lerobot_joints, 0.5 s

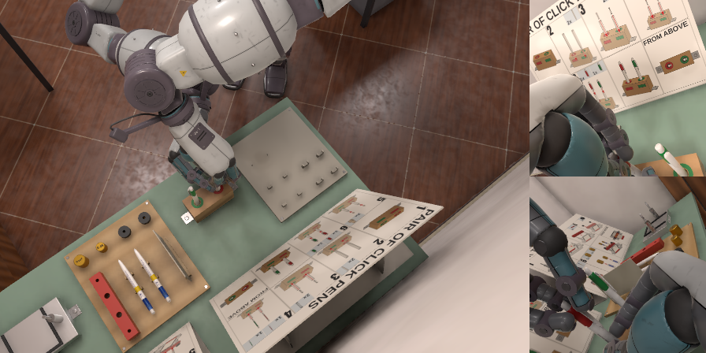R joints 78 25 -53 114 -12 -65 138, 840 61 874, 66 71 -25, 73 -68 0, 0, tips 22 43 153, 25 69 155, 9 54 84. L joints 154 16 -120 85 89 -95 126, 844 68 944, -1 1 -100, -41 -91 0, 0, tips 21 -47 153, 33 -65 154, 9 -70 154. Torso joints 270. Base. Camera 1156 226 1838, -34 -5 -94, -17 99 0
{"right_j1.pos": 77.5, "right_j2.pos": 24.8, "right_j3.pos": -53.2, "right_j4.pos": 113.6, "right_j5.pos": -12.4, "right_j6.pos": -65.3, "right_j7.pos": 138.1, "right_grip.pos": 0, "right_thumb_x.pos": 21.5, "right_thumb_y.pos": 42.9, "right_thumb_z.pos": 153.2, "right_index_x.pos": 24.6, "right_index_y.pos": 69.4, "right_index_z.pos": 154.9, "right_middle_x.pos": 8.6, "right_middle_y.pos": 54.1, "right_middle_z.pos": 83.9, "left_j1.pos": 154.2, "left_j2.pos": 16.1, "left_j3.pos": -119.8, "left_j4.pos": 85.1, "left_j5.pos": 89.5, "left_j6.pos": -95.3, "left_j7.pos": 126.1, "left_grip.pos": 0, "left_thumb_x.pos": 21.4, "left_thumb_y.pos": -47.3, "left_thumb_z.pos": 153.0, "left_index_x.pos": 33.4, "left_index_y.pos": -65.0, "left_index_z.pos": 154.0, "left_middle_x.pos": 9.5, "left_middle_y.pos": -70.3, "left_middle_z.pos": 154.2, "t1.pos": 269.6, "forward.pos": 0.0, "left.pos": 0.0, "turn_left.pos": 0.0}

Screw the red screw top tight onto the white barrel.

{"right_j1.pos": 77.5, "right_j2.pos": 24.8, "right_j3.pos": -53.2, "right_j4.pos": 113.6, "right_j5.pos": -12.4, "right_j6.pos": -65.3, "right_j7.pos": 138.1, "right_grip.pos": 0, "right_thumb_x.pos": 22.5, "right_thumb_y.pos": 48.7, "right_thumb_z.pos": 151.5, "right_index_x.pos": 25.6, "right_index_y.pos": 63.2, "right_index_z.pos": 152.9, "right_middle_x.pos": 8.7, "right_middle_y.pos": 55.0, "right_middle_z.pos": 79.8, "left_j1.pos": 151.4, "left_j2.pos": 32.8, "left_j3.pos": -112.4, "left_j4.pos": 100.0, "left_j5.pos": 72.8, "left_j6.pos": -68.3, "left_j7.pos": 78.8, "left_grip.pos": 0, "left_thumb_x.pos": 21.6, "left_thumb_y.pos": -54.8, "left_thumb_z.pos": 150.5, "left_index_x.pos": 32.8, "left_index_y.pos": -63.2, "left_index_z.pos": 153.5, "left_middle_x.pos": 9.2, "left_middle_y.pos": -66.6, "left_middle_z.pos": 152.7, "t1.pos": 270.0, "forward.pos": -0.1, "left.pos": 0.1, "turn_left.pos": 0.0}
